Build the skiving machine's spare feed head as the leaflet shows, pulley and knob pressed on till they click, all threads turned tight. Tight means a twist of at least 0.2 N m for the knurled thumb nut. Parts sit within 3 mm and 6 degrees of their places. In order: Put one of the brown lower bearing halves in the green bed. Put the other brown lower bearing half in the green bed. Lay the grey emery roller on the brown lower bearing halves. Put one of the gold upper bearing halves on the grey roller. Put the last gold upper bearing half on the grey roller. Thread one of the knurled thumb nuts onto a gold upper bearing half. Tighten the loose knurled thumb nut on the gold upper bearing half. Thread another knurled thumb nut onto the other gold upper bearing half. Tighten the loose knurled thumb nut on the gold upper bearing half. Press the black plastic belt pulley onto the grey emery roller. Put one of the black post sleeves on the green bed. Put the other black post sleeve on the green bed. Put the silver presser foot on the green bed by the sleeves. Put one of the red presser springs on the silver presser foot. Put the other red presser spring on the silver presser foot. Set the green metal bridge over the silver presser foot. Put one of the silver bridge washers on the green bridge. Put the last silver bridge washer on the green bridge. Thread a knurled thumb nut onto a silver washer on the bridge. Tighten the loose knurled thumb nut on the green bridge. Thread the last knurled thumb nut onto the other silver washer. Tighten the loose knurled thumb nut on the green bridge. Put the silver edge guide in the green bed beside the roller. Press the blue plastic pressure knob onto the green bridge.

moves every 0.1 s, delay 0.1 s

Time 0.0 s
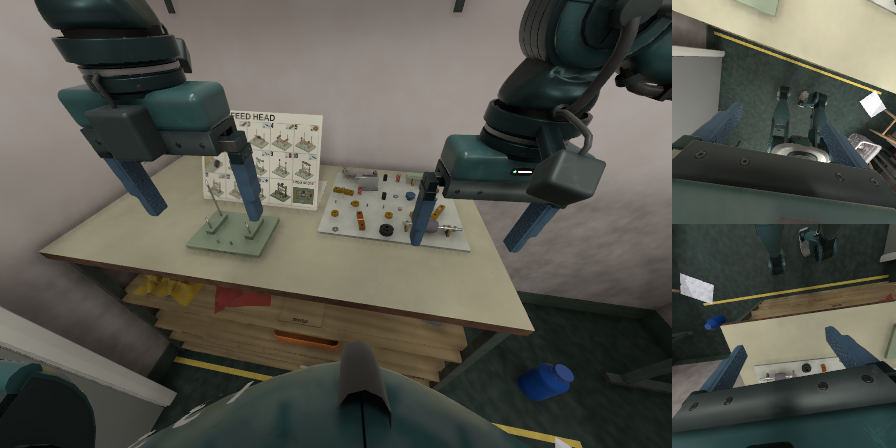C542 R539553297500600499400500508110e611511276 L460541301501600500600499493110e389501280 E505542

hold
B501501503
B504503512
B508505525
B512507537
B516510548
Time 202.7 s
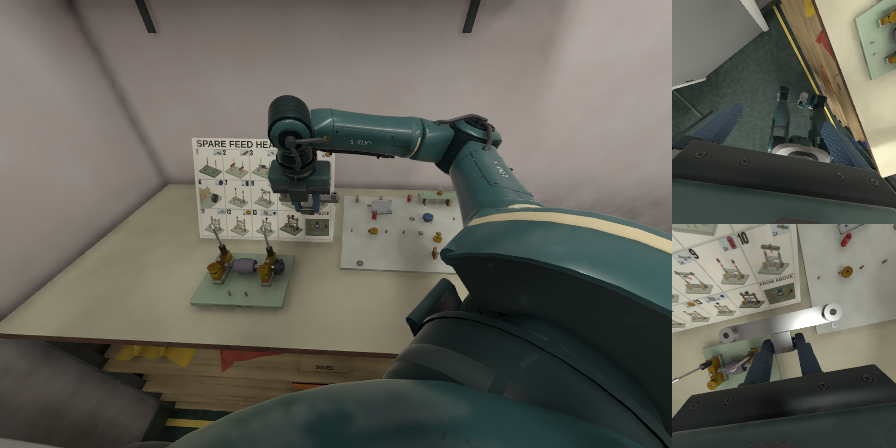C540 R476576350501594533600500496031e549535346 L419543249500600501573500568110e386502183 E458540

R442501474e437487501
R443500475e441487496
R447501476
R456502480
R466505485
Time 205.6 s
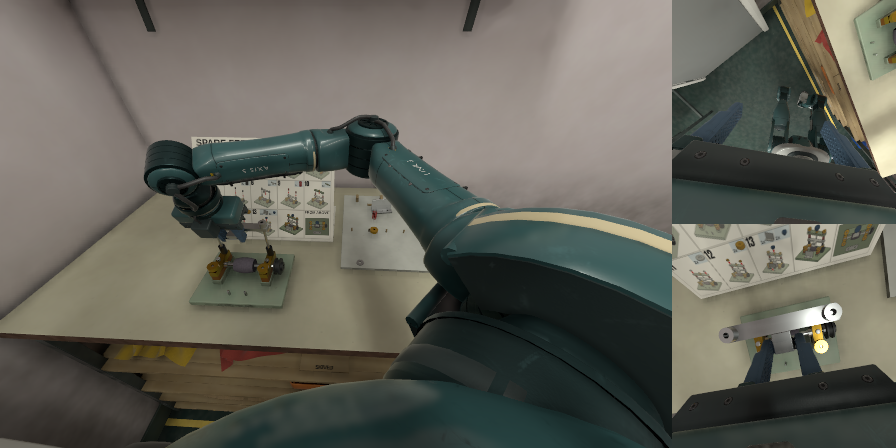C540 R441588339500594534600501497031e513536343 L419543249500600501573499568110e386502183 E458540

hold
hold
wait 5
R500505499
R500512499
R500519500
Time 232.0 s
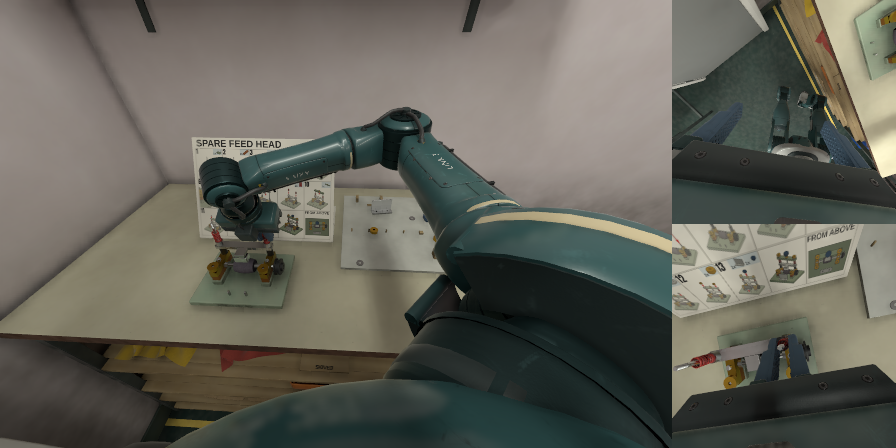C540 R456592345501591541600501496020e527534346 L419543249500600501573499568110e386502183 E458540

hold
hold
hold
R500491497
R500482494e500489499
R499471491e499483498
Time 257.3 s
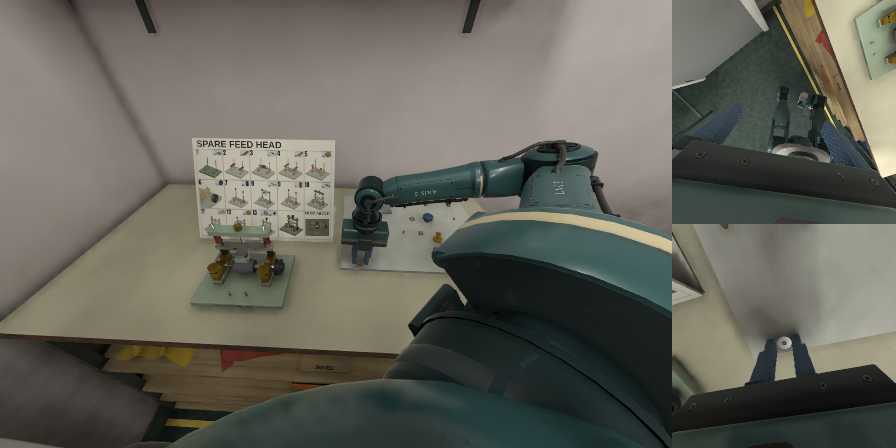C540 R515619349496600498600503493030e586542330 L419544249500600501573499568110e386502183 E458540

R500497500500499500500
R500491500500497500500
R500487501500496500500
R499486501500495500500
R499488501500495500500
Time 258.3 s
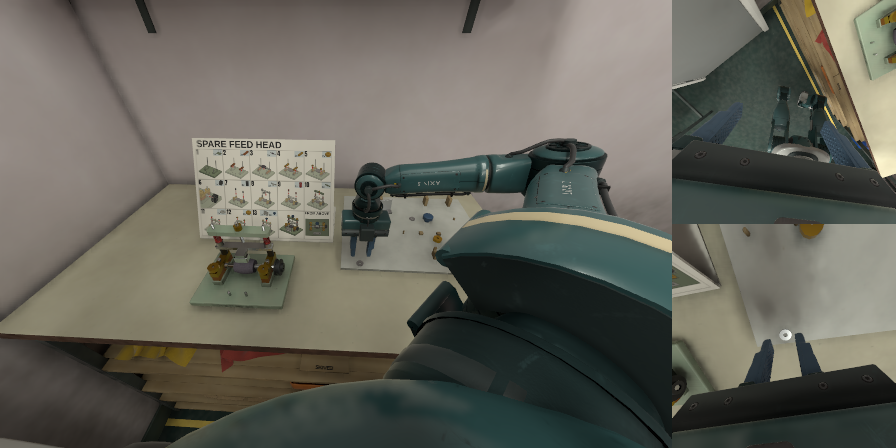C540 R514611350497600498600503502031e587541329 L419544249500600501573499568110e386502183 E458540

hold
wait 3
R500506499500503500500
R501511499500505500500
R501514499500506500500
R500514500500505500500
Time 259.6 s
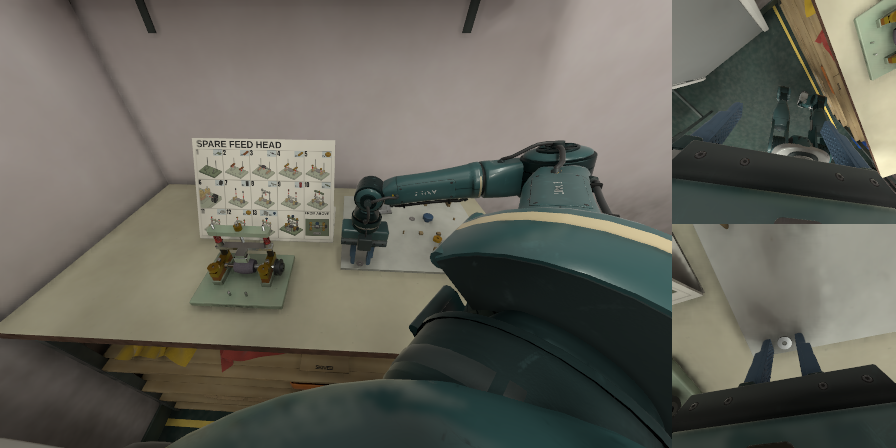C540 R515619350496600498600503493031e586542330 L419544249500600501573499568110e386502183 E458540

hold
hold
hold
hold
hold
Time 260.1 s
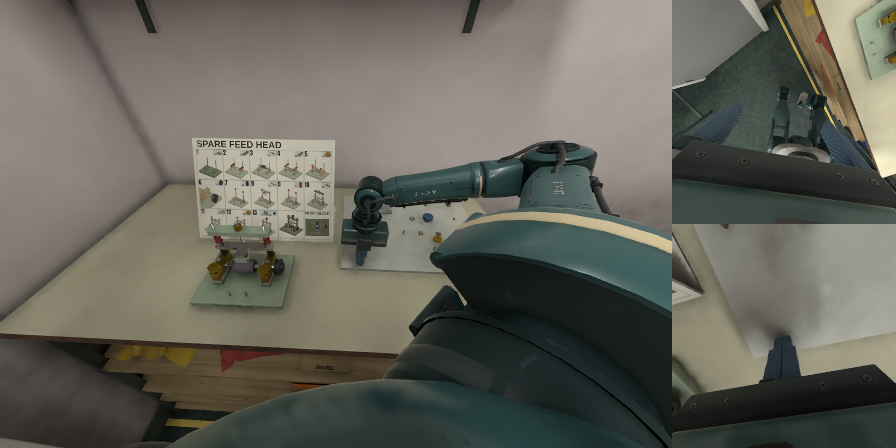C540 R515619350497600498600503493000e586542330 L419544249500600501573499568110e386502183 E458540

hold
hold
R500500500500500500531
hold
hold
hold
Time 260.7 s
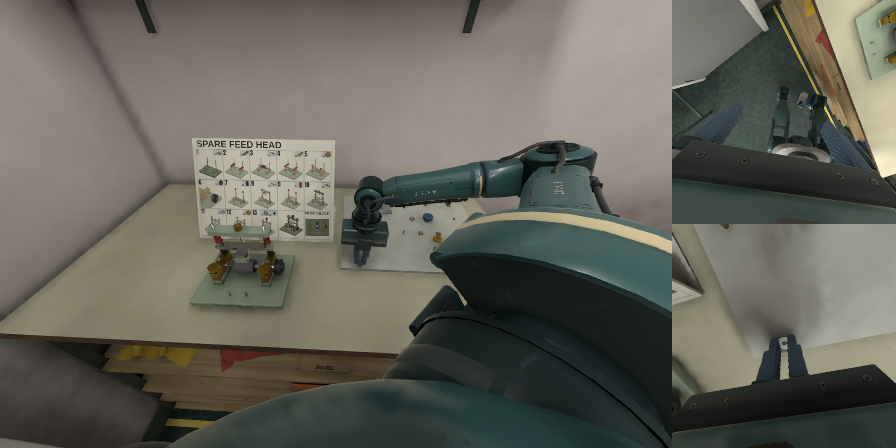C540 R515619350497600498600503493020e586542330 L419544249500600501573499568110e386502183 E458540

hold
hold
R500497500500499500500
R500492500500497500500
R500487500500496500500
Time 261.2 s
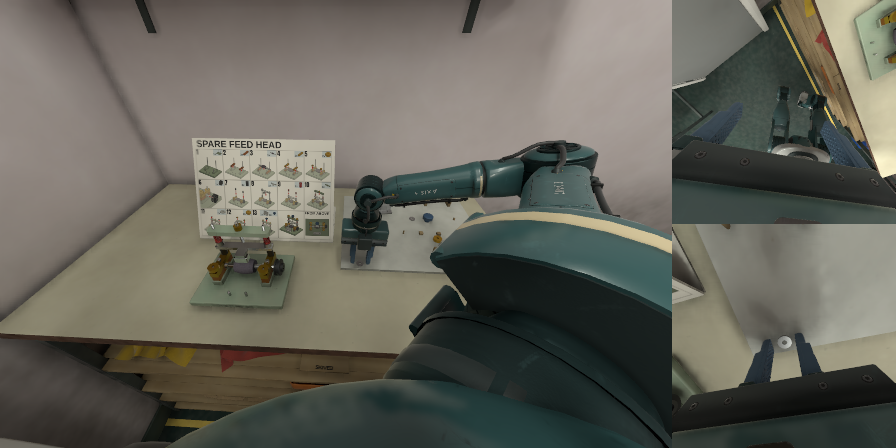C540 R515617350497600498600503495031e586542330 L419544249500600501573499568110e386502183 E458540

R500485501500495500500
R499487501501495500500
R499492501
R500496501500499500500
hold
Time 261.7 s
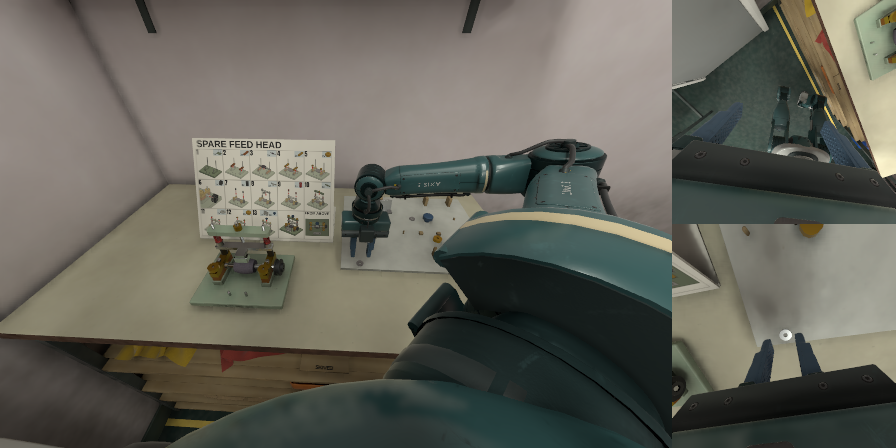C540 R514611350497600499600503502031e587541329 L419544249500600501573499568110e386502183 E458540

hold
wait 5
R500505499500503500500
R500510498500505500500
R500514499500505500500
R501515499499505500500
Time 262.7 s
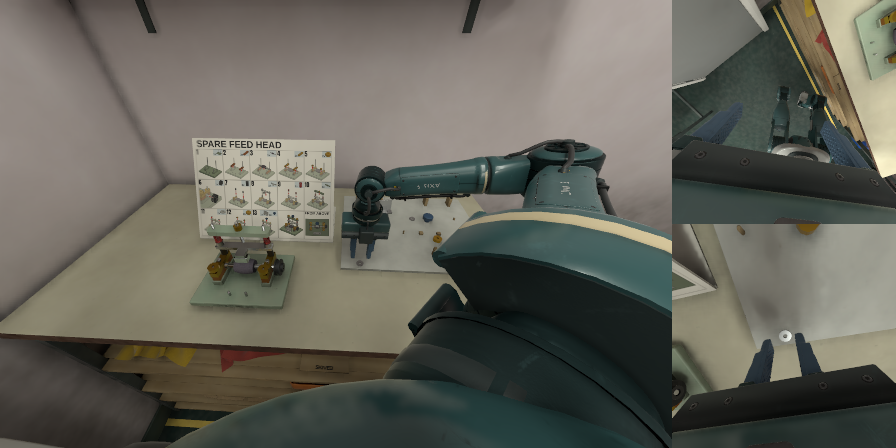C540 R514614350497600499600503497031e587541330 L419544249500600501573499568110e386502183 E458540

R501511500
R500507500
hold
R500501500
hold
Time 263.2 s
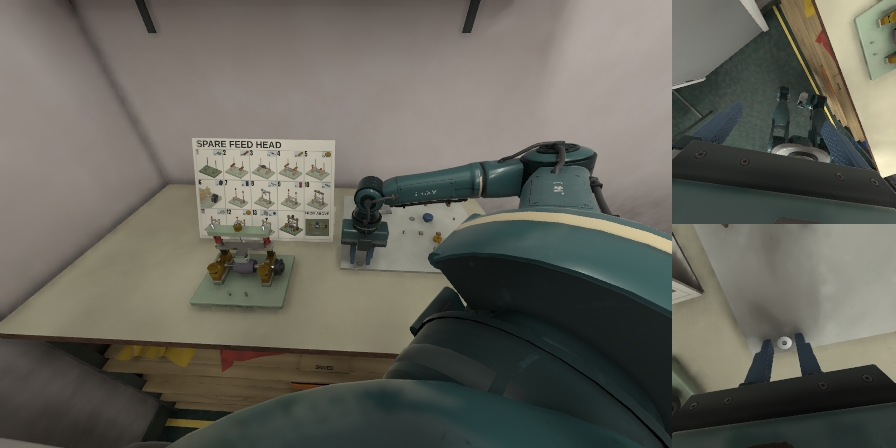C540 R514619349496600498600503494031e586542330 L419544249500600501573499568110e386502183 E458540

R500500500501500500469
hold
hold
hold
hold
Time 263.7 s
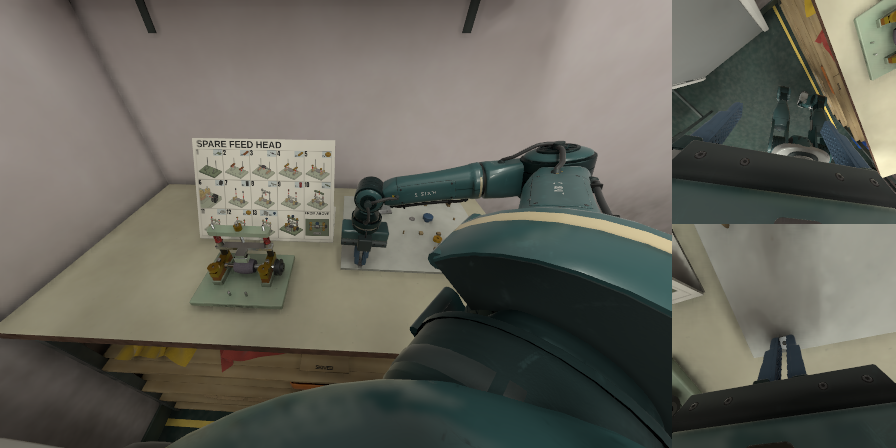C540 R514619349496600499600504494000e586542330 L419544249500600501573499568110e386502183 E458540

hold
hold
hold
R500500500500500500531
hold
hold
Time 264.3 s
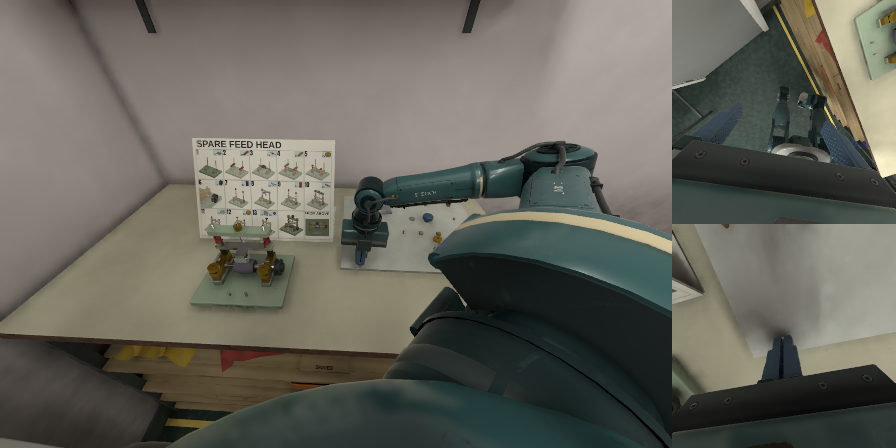C540 R514619349496600499600504494011e586542330 L419544249500600501573499568110e386502183 E458540

hold
hold
hold
R500497500500499500500
R500491500500497500500
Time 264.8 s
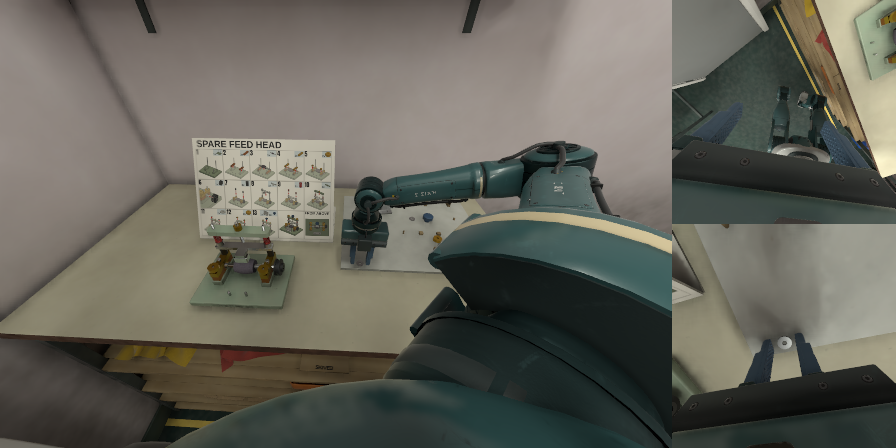C540 R515618349496600499600503494031e586542330 L419544249500600501573499568110e386502183 E458540

R500487501500496500500
R500486501500495500500
R499487501500495499500
R499491501
R499496501500499500500
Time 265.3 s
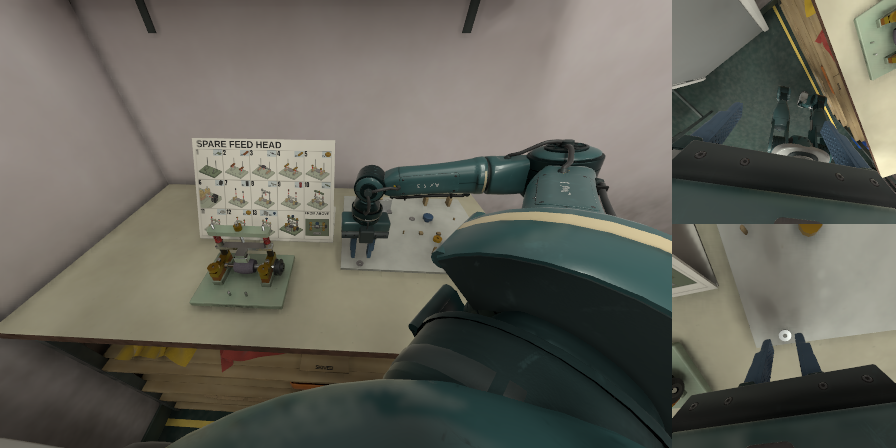C540 R514612350497600499600503502031e587541330 L419544249500600501573499568110e386502183 E458540

hold
hold
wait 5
R501504499500503500500
R501510499500505500500
R501514499500505500500
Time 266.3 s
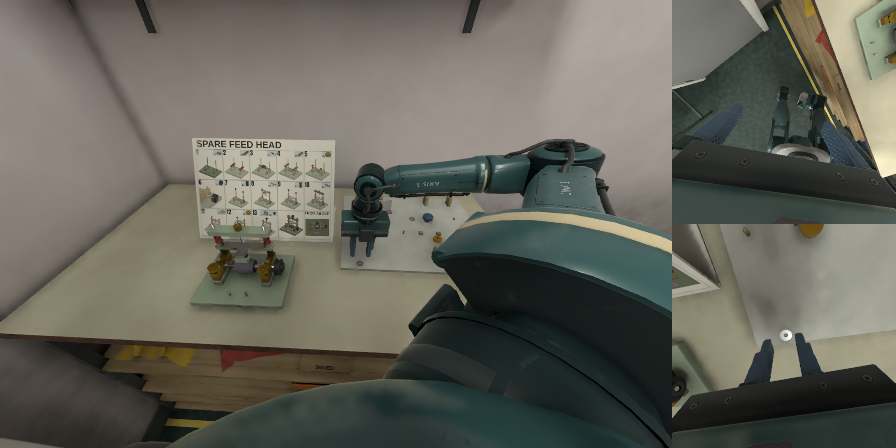C540 R515613350497600499600503499031e587541330 L419544249500600501573499568110e386502183 E458540

R501515499500504501500
R500511500500503501500
R500507500
hold
hold
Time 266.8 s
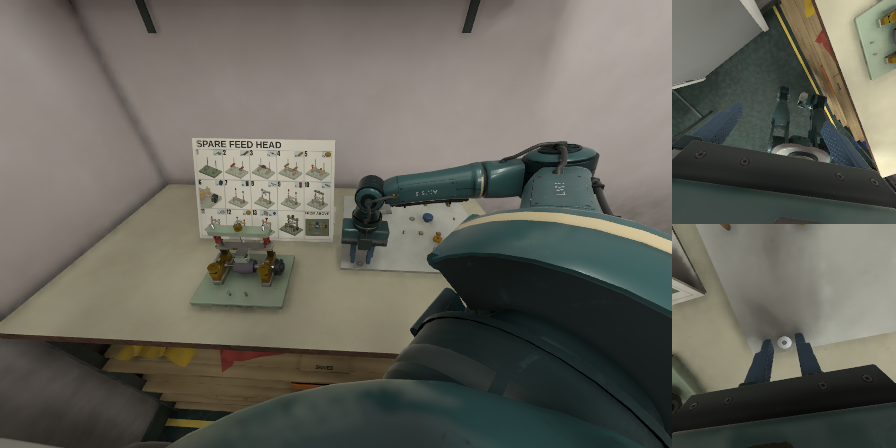C540 R515619349496600499600504494031e586542330 L419544249500600501573499568110e386502183 E458540

R500500500500500500469
hold
hold
hold
hold
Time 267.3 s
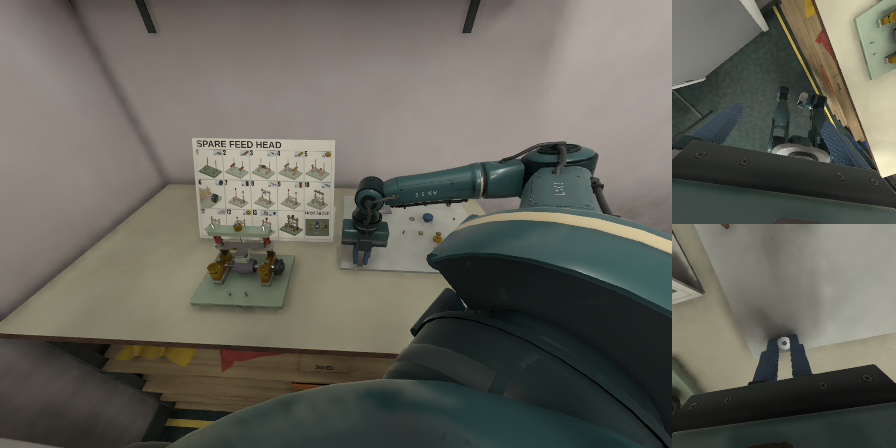C540 R515619350496600499600504494008e586542330 L419544249500600501573499568110e386502183 E458540

hold
hold
hold
R500500500500500500531
hold
hold
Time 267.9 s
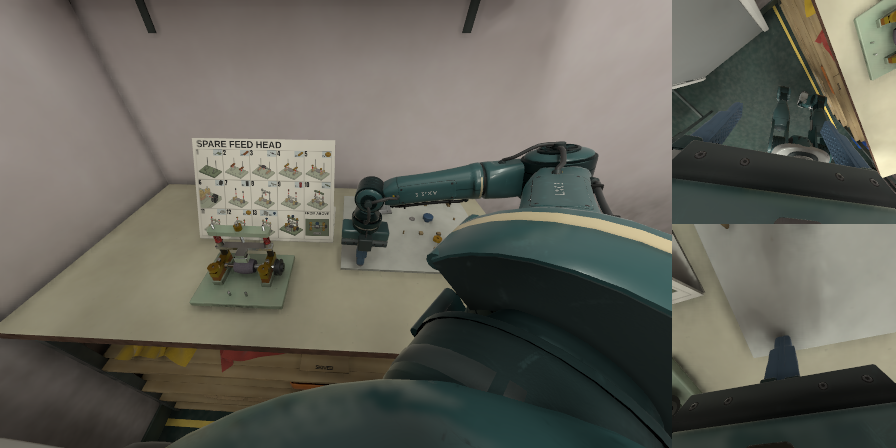C540 R515619350496600499600504494006e586542330 L419544249500600501573499568110e386502183 E458540

hold
hold
hold
R500497500500499500500
R500491500500497500500
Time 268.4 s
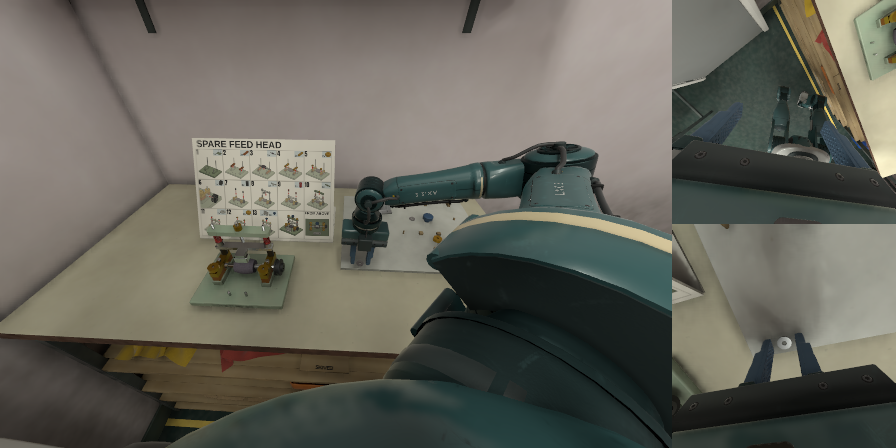C540 R515619349496600499600504494031e586542330 L419544249500600501573499568110e386502183 E458540

R500487500500496500500
R499486501500495499500
R499488501500496499500
R499491501500497500500
R500495501
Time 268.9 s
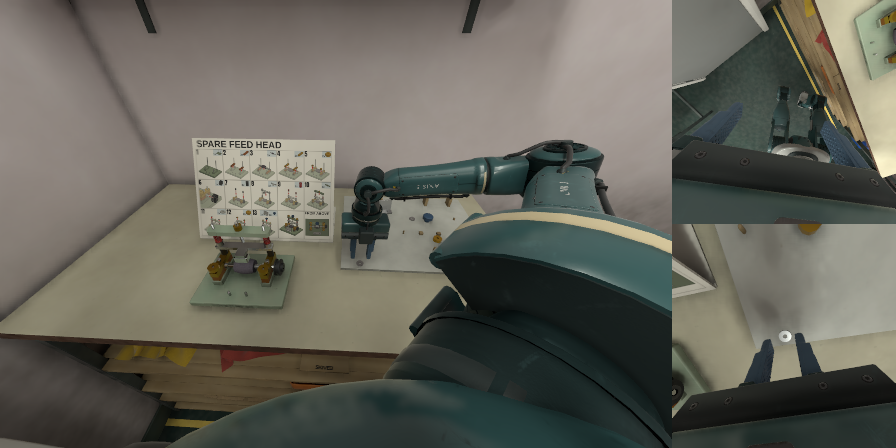C540 R514612350497600499600503501031e587541329 L419544249500600501573499568110e386502183 E458540

hold
R500500500
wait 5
R500505499500502500500
R501510499500505500500
R501514499500505500500
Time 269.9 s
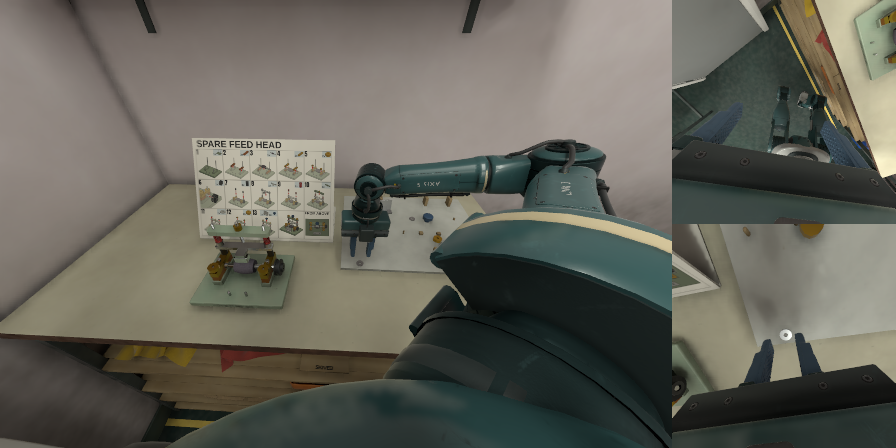C540 R514613350497600499600503500031e587541330 L419544249500600501573499568110e386502183 E458540

R501515499500504500500
R500512499
R500507500
hold
hold
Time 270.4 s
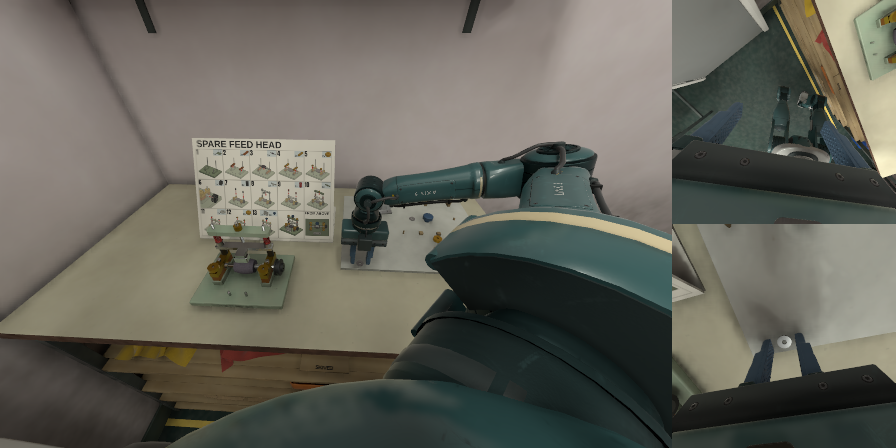C540 R515619349497600499600503495031e586542330 L419544249500600501573499568110e386502183 E458540

R500500500500500501469
hold
hold
hold
hold
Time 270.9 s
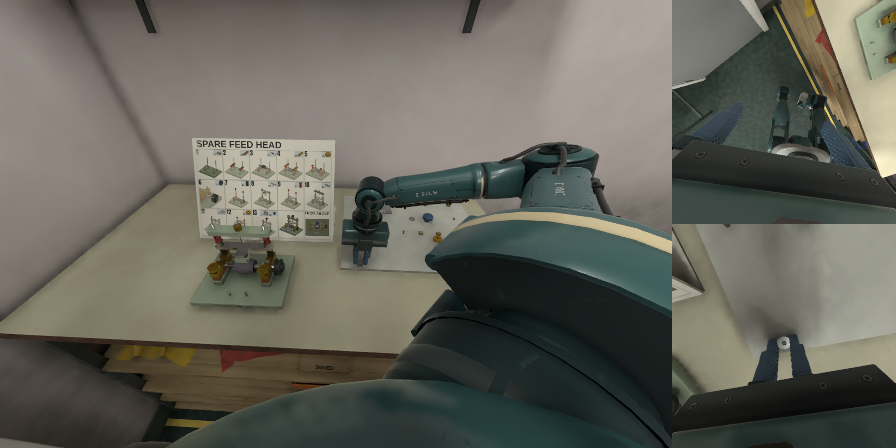C540 R515619349496600499600504495008e586542330 L419544249500600501573499568110e386502183 E458540

hold
hold
hold
R500500500500500500531
hold
hold
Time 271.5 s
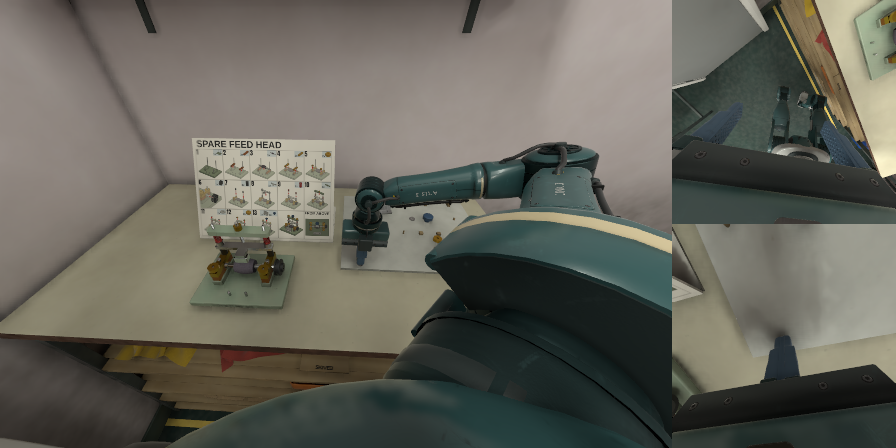C540 R515619349496600499600504495006e586542330 L419544249500600501573499568110e386502183 E458540

hold
hold
hold
R500497500500499500500
R500491500500498499500
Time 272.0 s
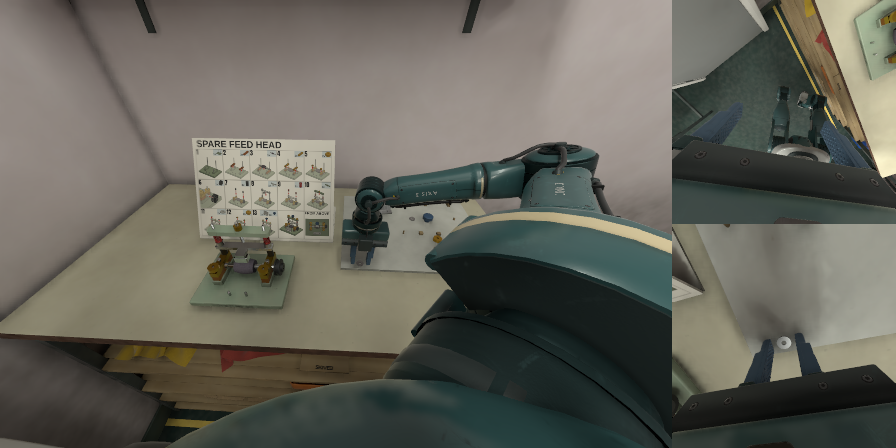C540 R515619349496600499600504495031e587542330 L419544249500600501573499568110e386502183 E458540

R500487500500496499500
R499486501500495500500
R498488502500496500500
R499491501
R500495501
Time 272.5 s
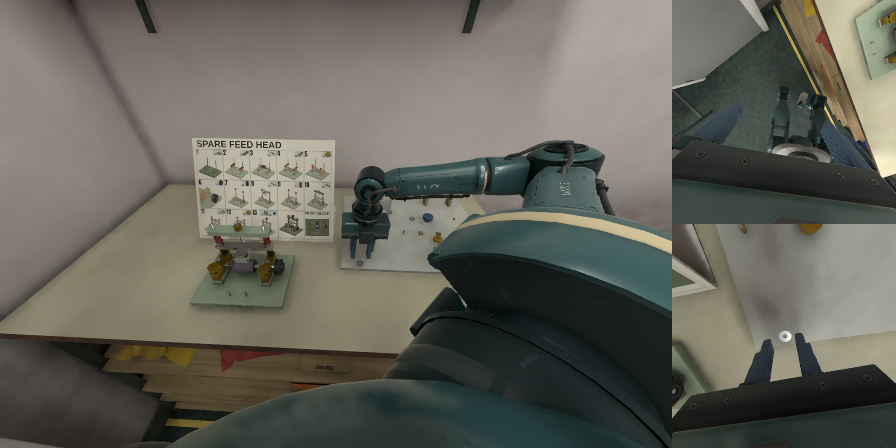C540 R514612350497600499600503502031e587541330 L419544249500600501573499568110e386502183 E458540

hold
hold
hold
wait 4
R500505499500501500500
R500510499500503501500
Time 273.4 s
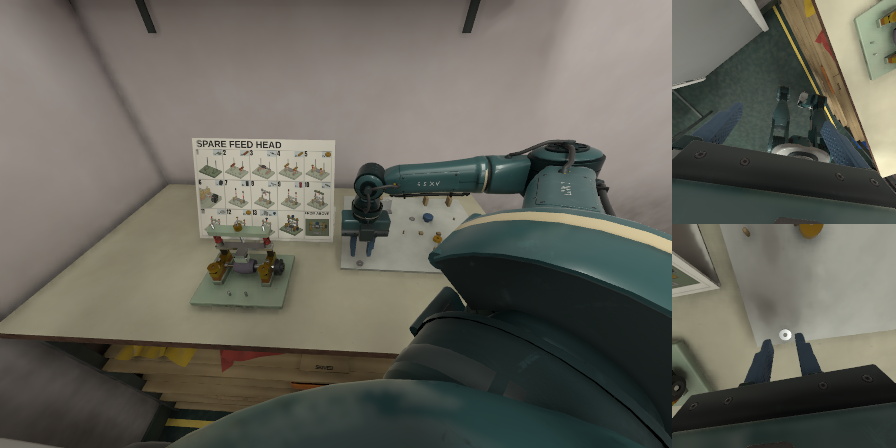C540 R514612350497600499600503501031e587541330 L419544249500600501573499568110e386502183 E458540

R501514499500504501500
R501515499
R500512499500501500500
R500508500
hold
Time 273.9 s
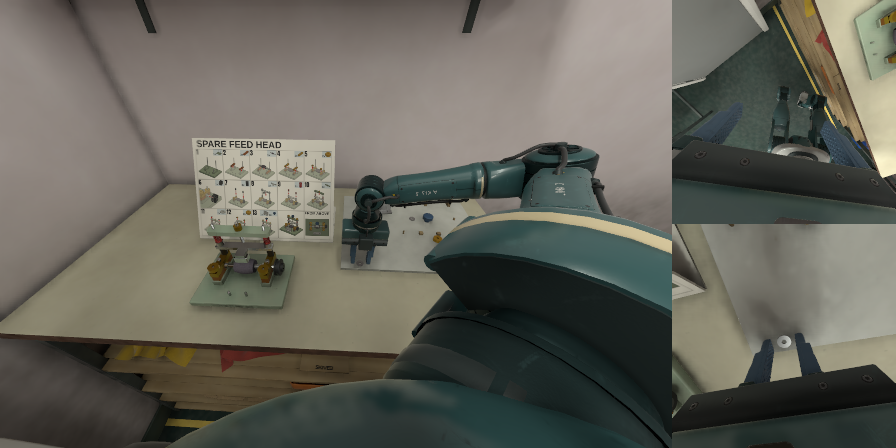C540 R515619349496600499600504497031e586542330 L419544249500600501573499568110e386502183 E458540

hold
R500500500500500500469
hold
hold
hold
hold
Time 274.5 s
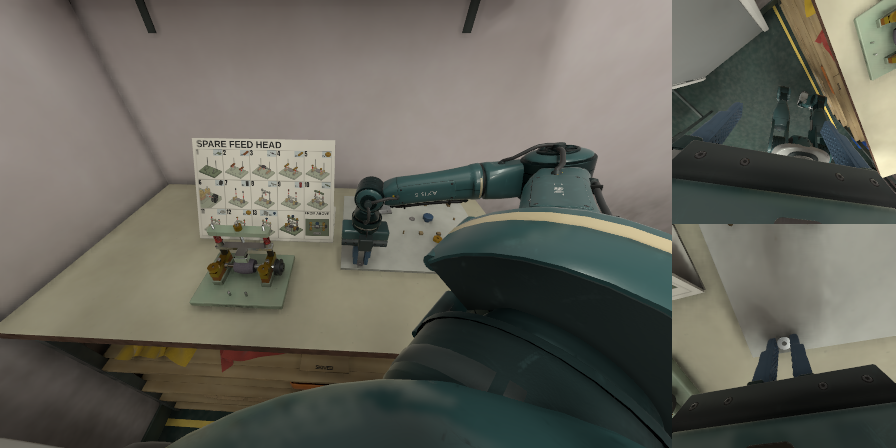C540 R515619350496600499600504497008e586542330 L419544249500600501573499568110e386502183 E458540

hold
hold
hold
R500500500500500500531
hold
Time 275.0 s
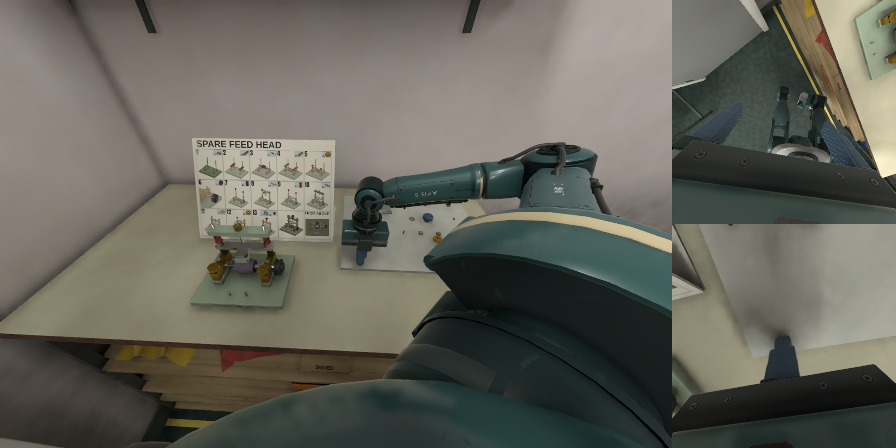C540 R515619350496600499600504497002e586542330 L419544249500600501573499568110e386502183 E458540

hold
hold
hold
hold
R500497500
